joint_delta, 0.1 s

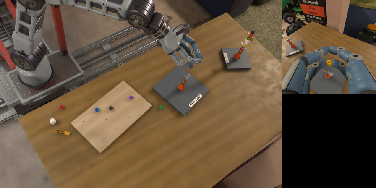R joints -36 11 77 1 34 89, 869 415 225, 68 50 -54, 59 -81 0, 0, tips 18 -6 146, 18 7 146, -18 13 147, -18 -14 147. Torso joints 69. Camera 1207 -160 1011, -35 37 -86, 58 81 11

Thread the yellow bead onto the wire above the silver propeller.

R490505494490502509500t500502499i500497499m500493498r500506498
